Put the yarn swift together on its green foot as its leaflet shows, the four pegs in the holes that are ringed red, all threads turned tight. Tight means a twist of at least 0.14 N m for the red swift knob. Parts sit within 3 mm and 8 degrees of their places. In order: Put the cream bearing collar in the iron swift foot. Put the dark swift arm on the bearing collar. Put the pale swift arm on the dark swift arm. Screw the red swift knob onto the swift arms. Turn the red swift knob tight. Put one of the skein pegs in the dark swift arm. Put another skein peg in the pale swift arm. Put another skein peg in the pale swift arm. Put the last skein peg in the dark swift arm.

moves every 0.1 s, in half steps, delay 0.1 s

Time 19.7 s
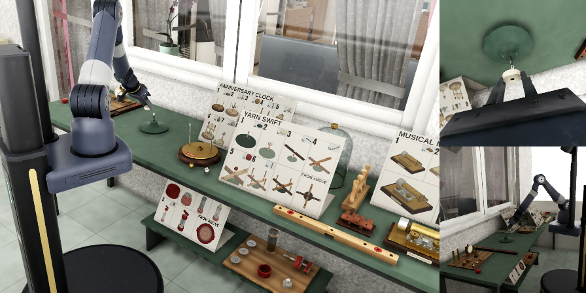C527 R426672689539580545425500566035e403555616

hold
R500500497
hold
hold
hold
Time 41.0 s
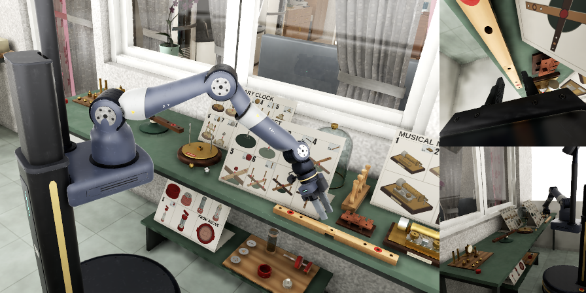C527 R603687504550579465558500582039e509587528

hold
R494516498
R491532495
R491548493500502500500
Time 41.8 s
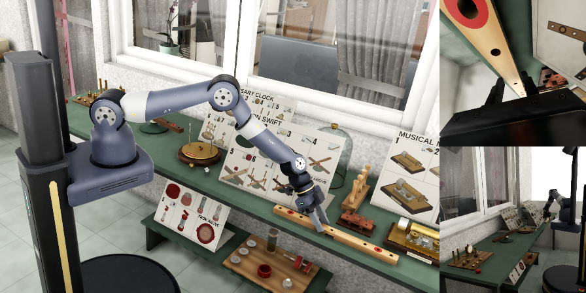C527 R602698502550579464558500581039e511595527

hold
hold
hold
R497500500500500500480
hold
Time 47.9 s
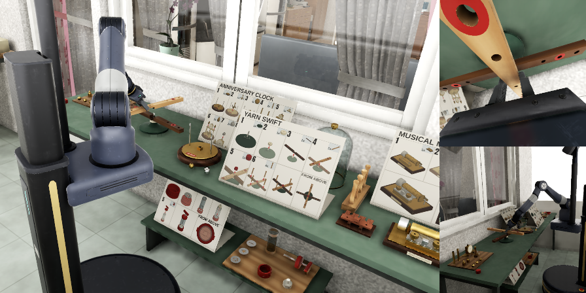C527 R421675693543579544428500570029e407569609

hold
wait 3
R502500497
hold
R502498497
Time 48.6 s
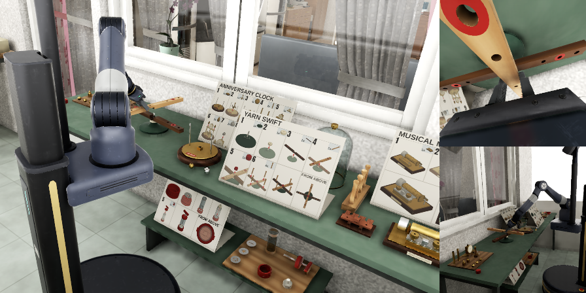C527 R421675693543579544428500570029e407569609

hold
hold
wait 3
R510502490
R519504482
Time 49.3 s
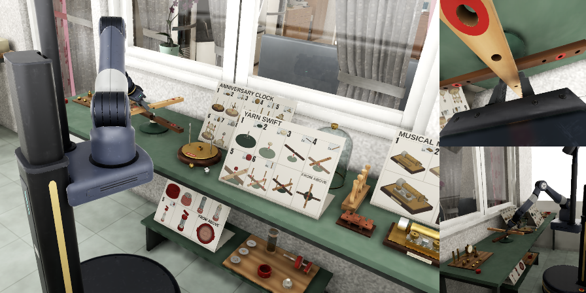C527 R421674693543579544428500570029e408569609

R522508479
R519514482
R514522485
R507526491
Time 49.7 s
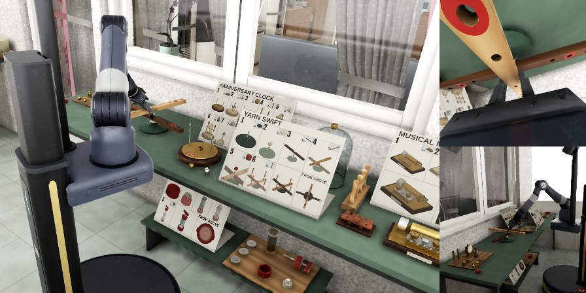C527 R425676689543579544428500570029e410567609

R504528495
R501526498
R500518497
R500508497
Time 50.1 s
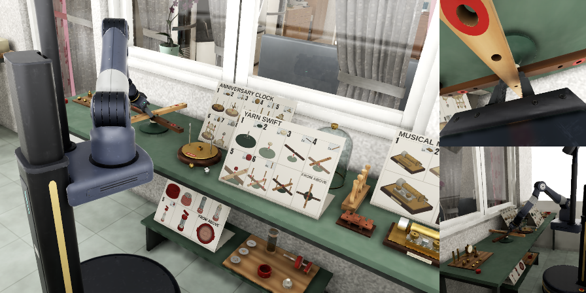C527 R426682689543579544428500570029e410571611

hold
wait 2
R498502499
R498508499
R500512497
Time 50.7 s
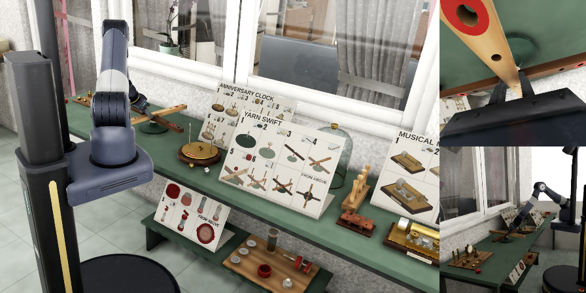C527 R426683689543579544428500570029e410571611

R501510498
hold
hold
R501502498
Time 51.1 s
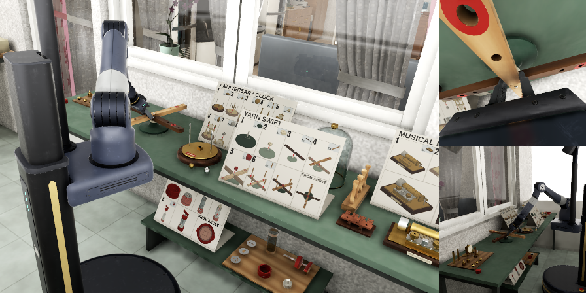C527 R426684689544578545429500570029e409572612

R501490498
R501494498
R501508498
R501510498
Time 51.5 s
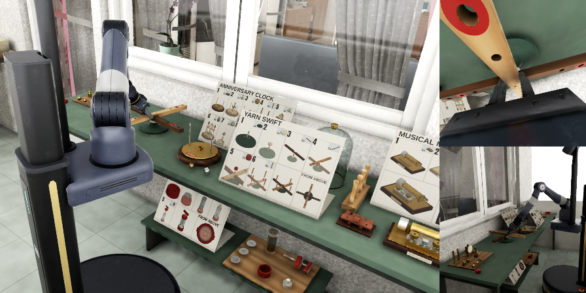C527 R426684689543579544428500570029e410572612

hold
hold
hold
R500506497
R501512498500500500515
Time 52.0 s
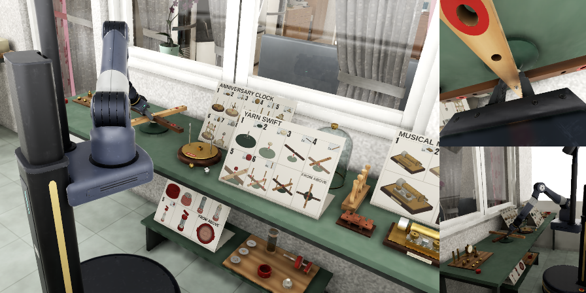C527 R426685689543579544428500570029e410573612

R501510498
hold
hold
hold
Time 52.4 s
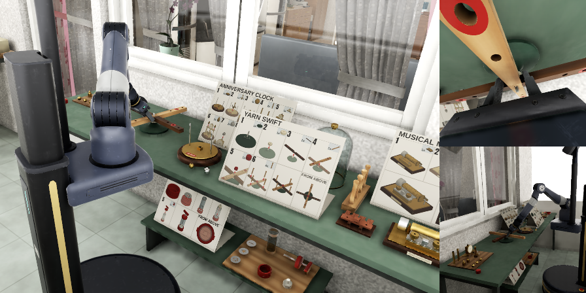C527 R426687689543579544428500570044e410574613

hold
R492486491
R484472482
R474458475496500505500
R468456473491502511500
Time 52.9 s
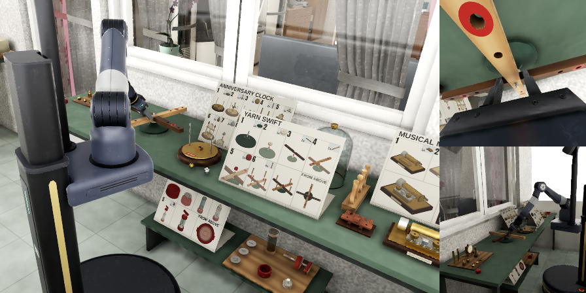C527 R424683686543579544428500570044e409571611

R462468483486504515500
R460488499482506519506
R460504512479506524500
R460512519476508527500
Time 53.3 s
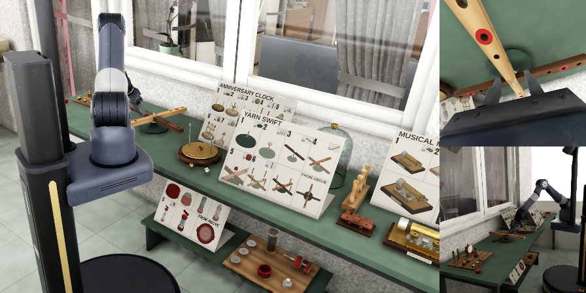C527 R415677685534588533431499572050e408565607

R455518525471508531500
R449522529467508535500
R451520527471508533500
R453518527477508530500
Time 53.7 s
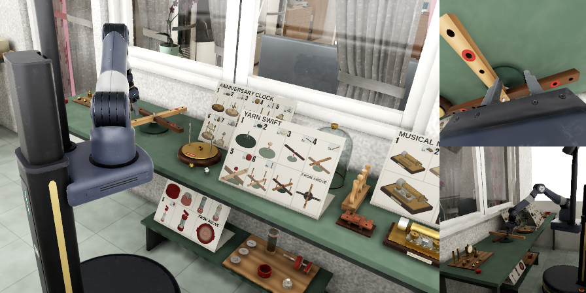C527 R405681691513599511435500576050e409575613

R466512521484506520500
R480508512491502511500
R489504504496502505500
hold
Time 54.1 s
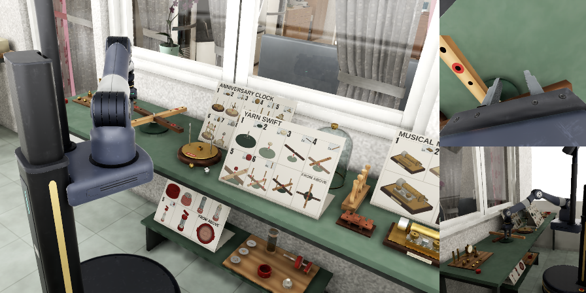C527 R399683695501600500438500578050e410588619

hold
hold
B499502500
B498507500
B496515500
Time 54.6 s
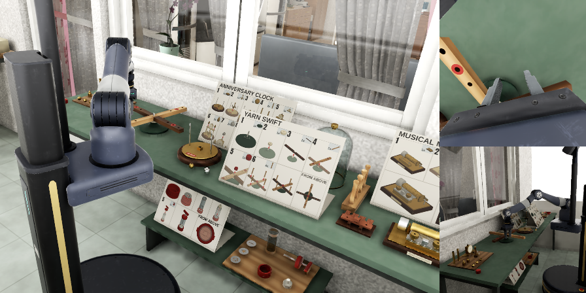C527 R398683695500600500438500579050e410589619

B493523500
B490531500
B488538499
B486544499
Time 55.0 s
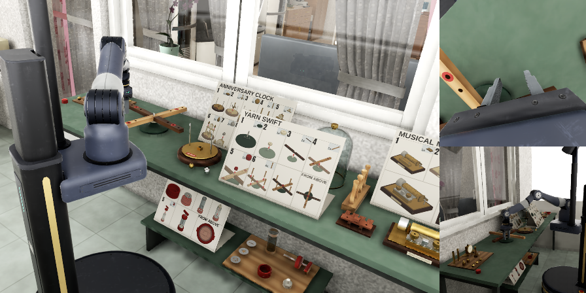C527 R390683700500600500438500579050e401589625

B484550500
B482556500
B482559499
B481563499
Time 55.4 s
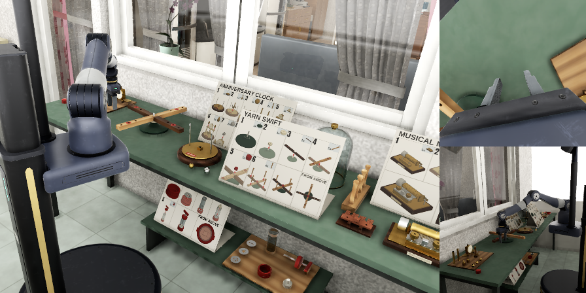C527 R372683713500600500438500579050e383589637

B479565500
R501500498 B478568500
B479568500
B479568499
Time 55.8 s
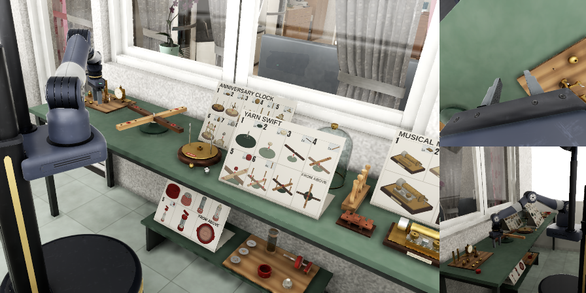C527 R348683729500600500438500579050e359589654

B479566499
B480564499
B481562500
B482557500
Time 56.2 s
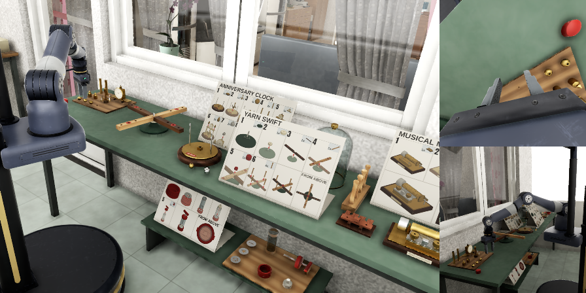C527 R324683746501600500439500579050e335589671

B484552500
B486546499
B488540499
B489534500
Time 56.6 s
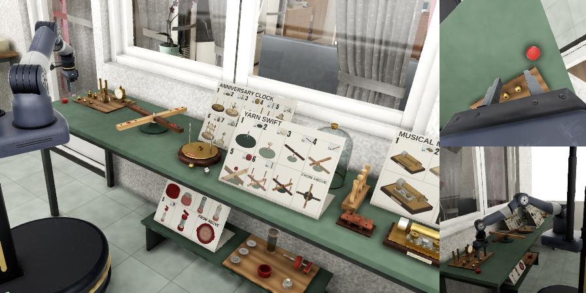C527 R304683760501600500439500579050e315589684

B492525500
B494517500
B497510500
hold
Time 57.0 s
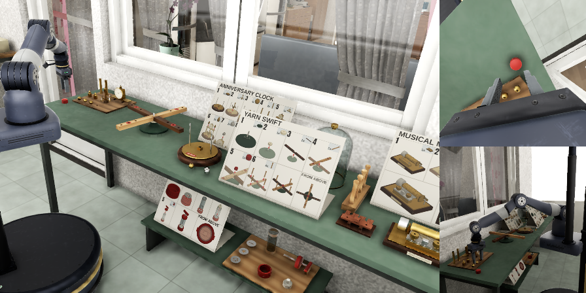C527 R294683767501600500439500579050e305589691

hold
hold
hold
R496524499500504500500
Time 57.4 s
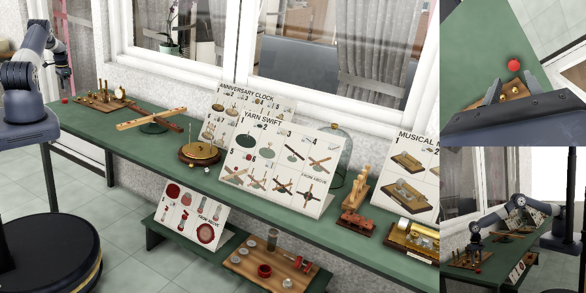C527 R294683767500600500439500579050e304589692

R492546497500510500500
R492566497500512500500
R492572497500510500500
R494564498500506500500
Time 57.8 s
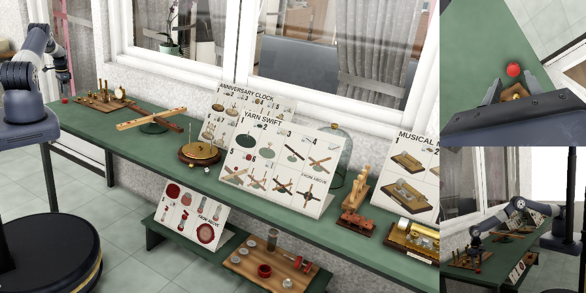C527 R292691767500600500443500582050e303594693

R498540499
R501518498
hold
hold
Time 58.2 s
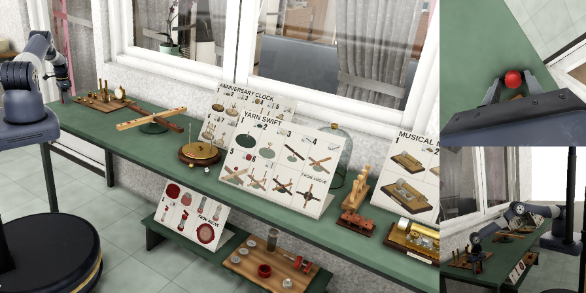C527 R292701767501600500446501584050e303602695

R500500497500500500472
hold
hold
hold
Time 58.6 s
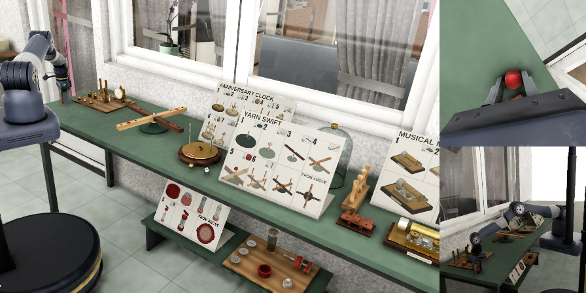C527 R292701767500600500446501584035e303602695

hold
hold
R501498498
R501478498
R502452497
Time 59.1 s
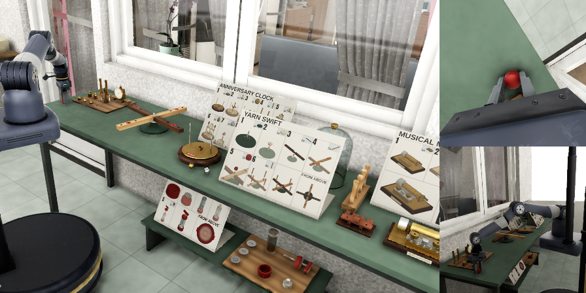C527 R292700767501600499446501584032e303601695

R519424489
R541410476500502500500
R573430458500504500500
R600464443
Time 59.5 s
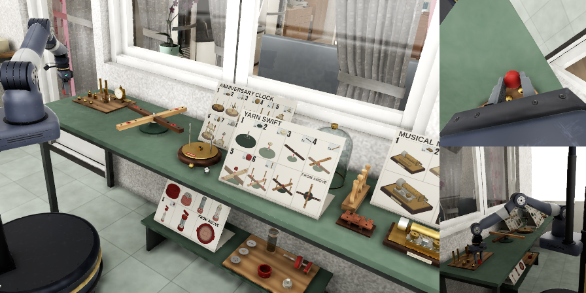C527 R298684764500600500446500584032e305588691

R614486434500504500500
R614492434500504500500
R614494434498504499500
R617496434498504499500
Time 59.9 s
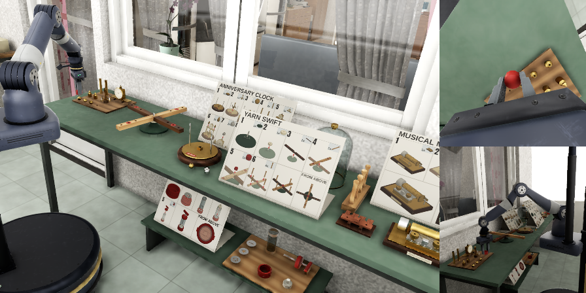C527 R322681750500600500449500586032e318572685

R614496434500504500500
R615494432500504500500
R614494434500506500500
R617496434498506499500
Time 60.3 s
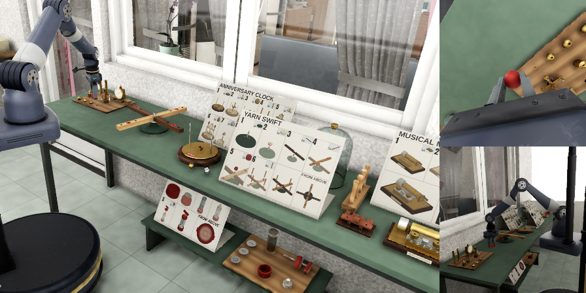C527 R347679736500600500452500588032e332564678

R614496434498504499500
R614494434500504500500
R614494434500504500500
R614496434500504497500
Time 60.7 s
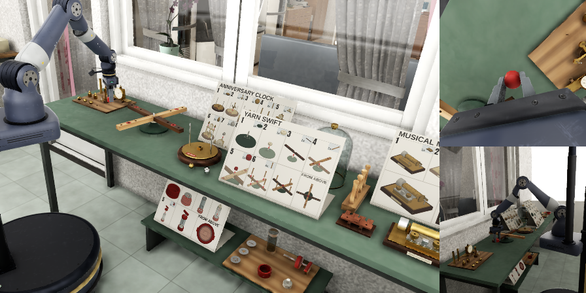C527 R372678722499600500455500589032e346560671

R616496435500504497500
R614496434500506500500
R614496434
R614494434500504500500
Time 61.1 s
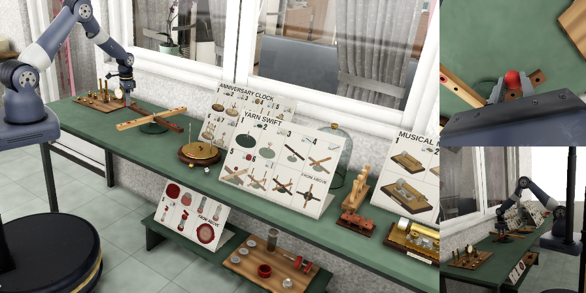C527 R397677709500600500458500591032e359560663

R611496434
R602496440500504497500
R578496454
R550498471
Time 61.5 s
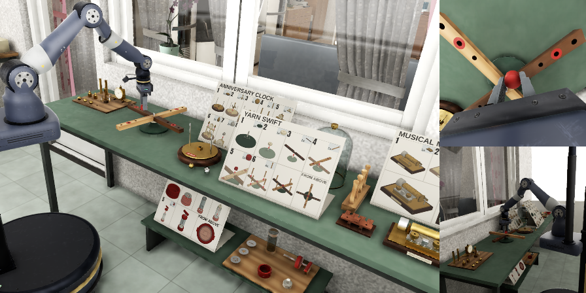C527 R420676696500600500460500592032e371563654

R524500486
R506500495500500500500
hold
hold
hold
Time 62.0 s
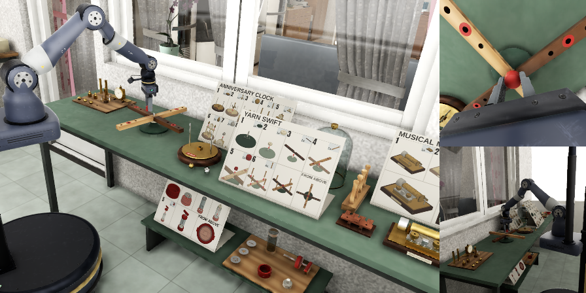C527 R425676693500600500460500592032e375564652

hold
hold
R497502500
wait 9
R510502497
R521502499
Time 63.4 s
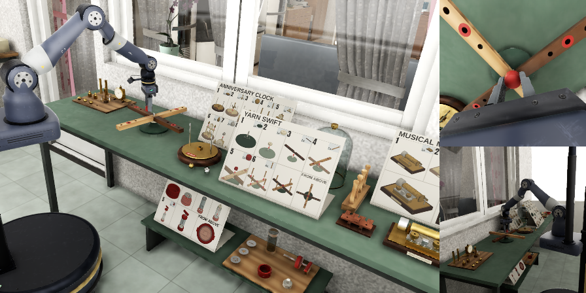C527 R425676693500600500460500592032e374564652

R526506500
R523508503
R514510501
R507514500
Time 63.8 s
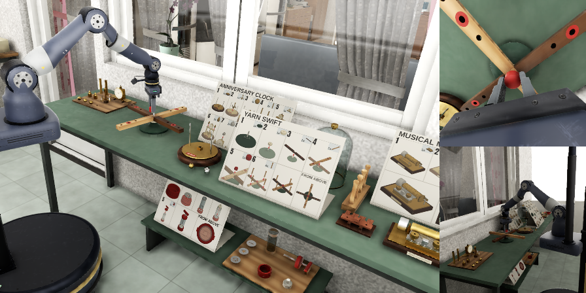C527 R430677694500600500460500592032e377568653

R503520500
R501526498
R500518497
hold
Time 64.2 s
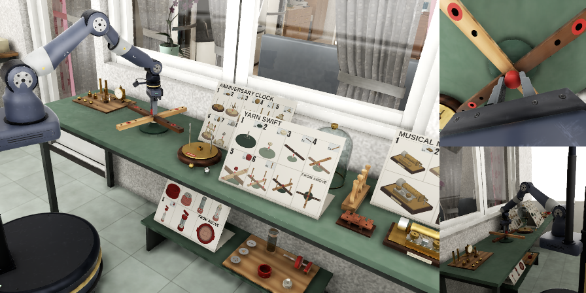C527 R431681694500600500460500592032e379571653

R500504497
hold
R500504497500508500500
R500504497500550500500
R500504497501594498500
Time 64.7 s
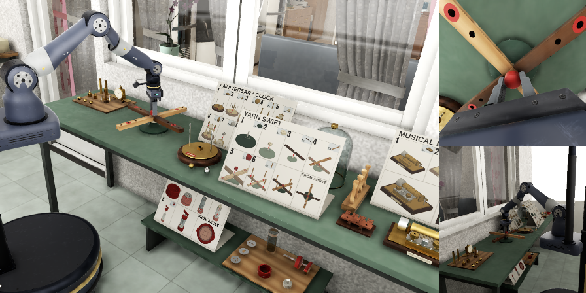C527 R431681694500600500467500594032e379571654

R500504497501614498500
R500504497500618500500
R500504497501620498500
R500504497501620498500
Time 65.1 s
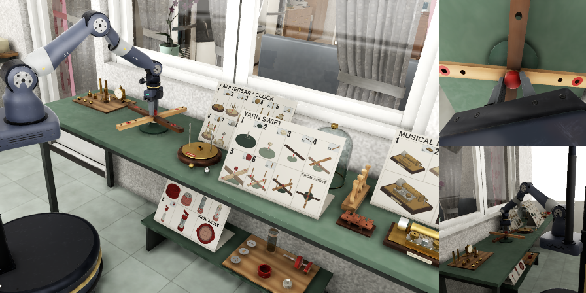C527 R431681694500600500548500588032e379571654

R500504497501622498500
R500504497501622498500
R500504497501620498500
R500504497500620497500
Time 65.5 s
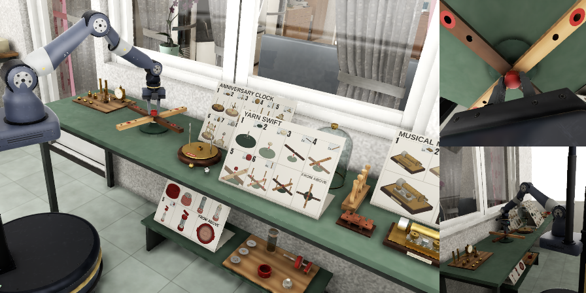C527 R431681694500600500598500518032e379571654

R500504497500620497500
R500504497500620497500
R500504497500620497500
R500504497500622497500
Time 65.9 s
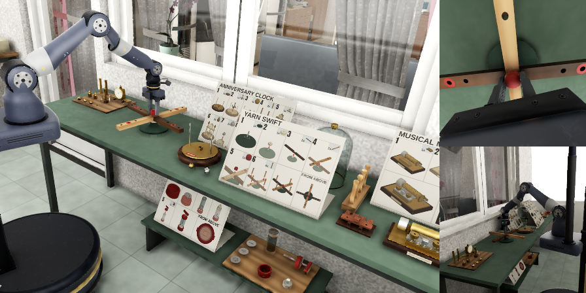C527 R431681694500600500576500435032e379571654

R500504497498622499500
R500504497498622499500
R500504497498620499500
R500504497498620499500
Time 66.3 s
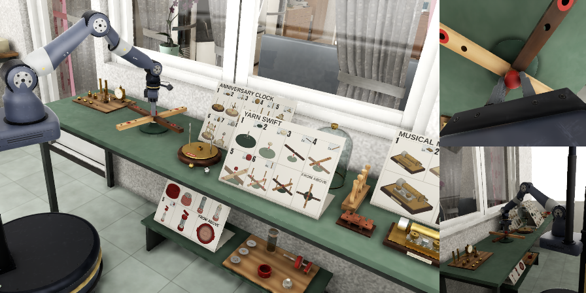C527 R431682694500600500497500400032e379571654

R500504497498622499500
R500504497500622500500
R500504497500620500500
R500504497498620499500
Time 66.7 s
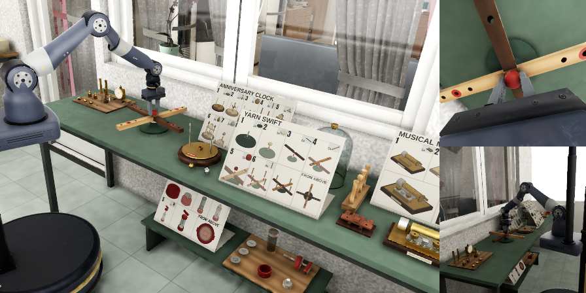C527 R431682694500600500421500439032e379571654

R500504497500622500500
R500504497500620500500
R500504497498620499500
R500504497500614500510
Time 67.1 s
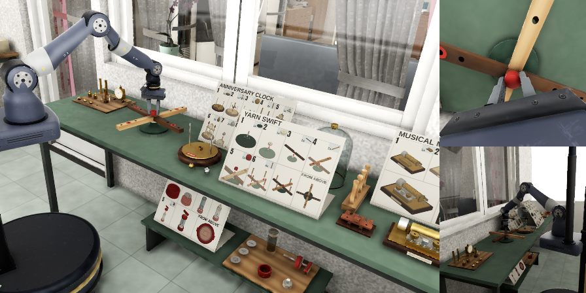C527 R431682694500600500403500523032e379571654

R500504497500572500500
R500504497498528499500
hold
hold
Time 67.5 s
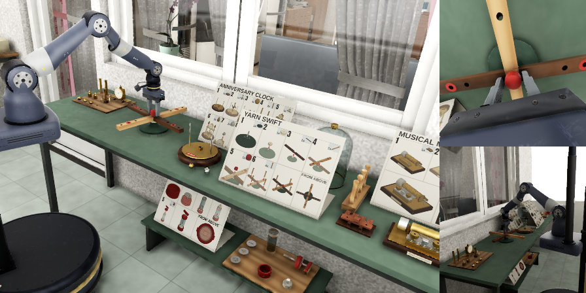C527 R431682694500600500422500562042e379571654

hold
R498502499500454500500
R500502497500406500500
R500500497502388501500
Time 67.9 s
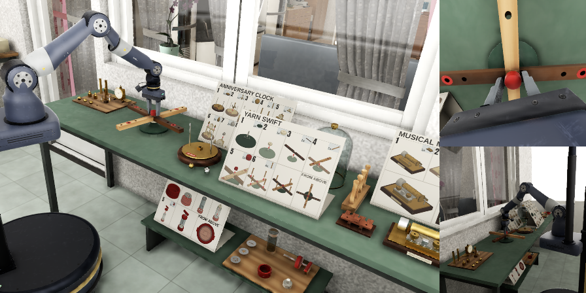C527 R431682694501600499410501543042e379571654

R498500499502388501500
R498500499500390500500
R498500499500390500500
R498500499499388502500
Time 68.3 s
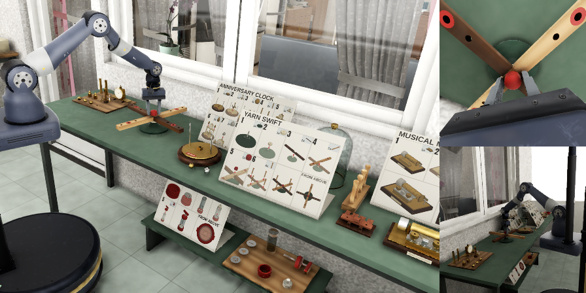C527 R431682694501600500408501462042e379571654

R500502497499388502500
R498502499500388500500
R498500499500388500500
R498500499500388500500
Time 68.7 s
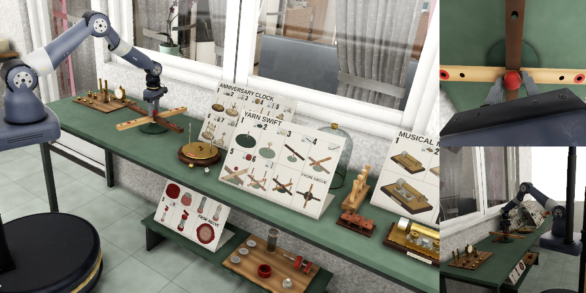C527 R431682694500600500467500406042e379571654

R501500498500388500500
R501500498500388500500
R498500499499390502500
R498502499499388502500
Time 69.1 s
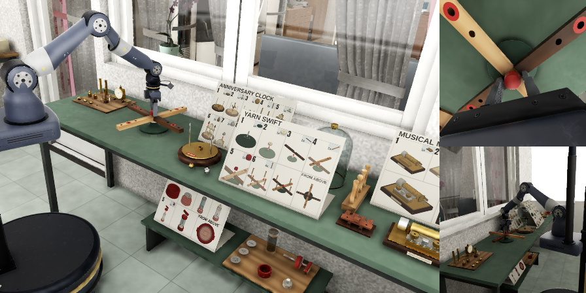C527 R431682694501600500547500412042e379571654

R498502499500386500500
R500500497500388500500
R500500497500388500500
R498500499500390500500
